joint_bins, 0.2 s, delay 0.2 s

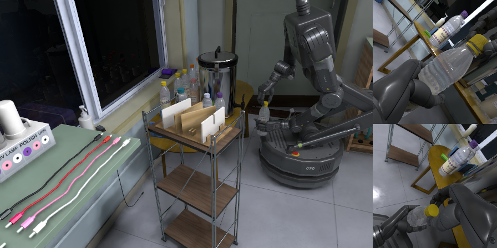R joints 13 8 -68 126 -24 -87 34, 267 73 548, 0 0 -100, 87 49 0, 27, tips 15 26 125, 24 68 126, 7 68 126, -10 40 66, -22 39 59. L joints -10 1 -29 62 24 60 63, 295 47 416, 74 -67 -3, -67 -74 -2, 33, tips 18 -20 125, 24 -78 128, 3 -57 120, -14 -61 120, -28 -92 108. Torso joints 97. Base. Camera 537 1562 1278, 13 -85 -51, -99 -11 -6

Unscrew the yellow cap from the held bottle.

138 137 129 131 154 136 109 23 128 129 128 128 126 127 128 125 128 128 128 126 128 128 127 130 136 122 131 124 123 134 49 128 128 128 128 128 128 128 128 128 128 128 128 128 128 128 128 128 128 128
